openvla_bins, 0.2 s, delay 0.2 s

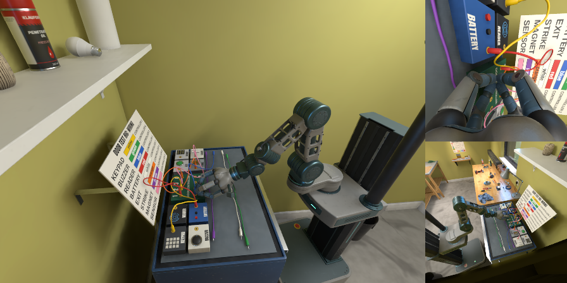R -56 212 846, -87 45 21, -41 -89 22, 4, tips 0 -11 159, 13 0 157, 0 12 157, -12 0 158. Base. Camera 1676, -1 -83 -55

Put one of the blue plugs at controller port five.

128 128 128 128 128 128 14 128 125 128 135 128 131 128 136 131 125 128 128 128 128 128
